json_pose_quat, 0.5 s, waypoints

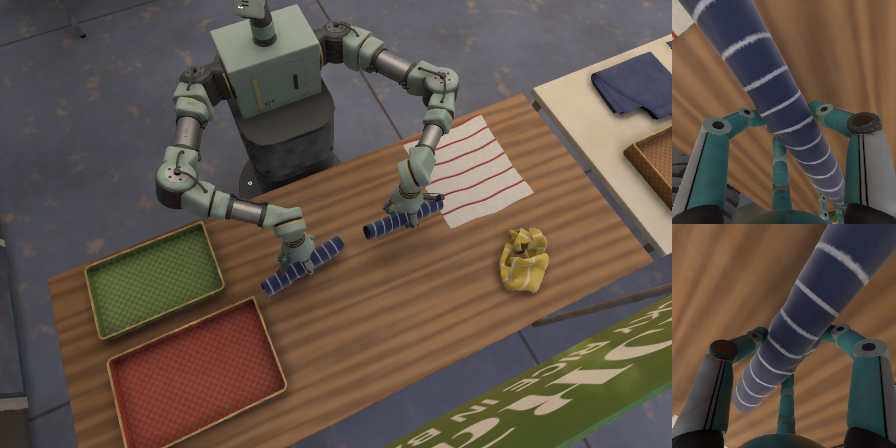R 589 -135 65, 20 3 -98, -96 -18 -20, 69, tips 0 -29 152, 39 29 147, -39 29 147. L 583 195 113, 6 0 -100, 100 3 6, 46, tips 0 39 148, 20 -18 145, -19 -18 144. Base. Camera 926 -187 1203, -34 16 -93, 41 91 1
{"right": {"position": [0.589, -0.135, 0.065], "rotation": [0.075, -0.766, 0.635, -0.066], "gripper": 0.069, "thumb": [0.000, -0.029, 0.152], "index": [0.039, 0.029, 0.147], "middle": [-0.039, 0.029, 0.147]}, "left": {"position": [0.583, 0.195, 0.113], "rotation": [0.019, 0.698, 0.716, 0.020], "gripper": 0.046, "thumb": [0.000, 0.039, 0.148], "index": [0.020, -0.018, 0.145], "middle": [-0.019, -0.018, 0.144]}, "base": [0.000, 0.000, 0.000]}

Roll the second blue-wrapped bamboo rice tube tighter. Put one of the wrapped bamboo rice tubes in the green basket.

{"right": {"position": [0.583, -0.135, 0.087], "rotation": [0.055, -0.762, 0.644, -0.049], "gripper": 0.054, "thumb": [0.000, -0.016, 0.148], "index": [0.038, 0.023, 0.147], "middle": [-0.038, 0.022, 0.147]}, "left": {"position": [0.583, 0.195, 0.114], "rotation": [0.020, 0.698, 0.716, 0.021], "gripper": 0.031, "thumb": [0.000, 0.019, 0.142], "index": [0.011, -0.007, 0.140], "middle": [-0.011, -0.006, 0.140]}}
